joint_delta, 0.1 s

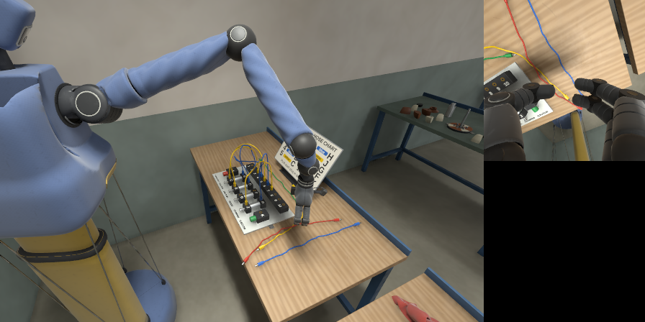R joints -25 114 -106 91 42 21 -68, -113 -997 1074, -1 1 -100, -98 22 1, 29, tips 0 -27 158, 15 25 160, -15 25 160. Torso joints 923. Base. Camera -803 -739 1847, 82 -3 -57, -5 -100 -2

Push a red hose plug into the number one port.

R505491491488507498500500t500499500i500500500m500500500 B500500500
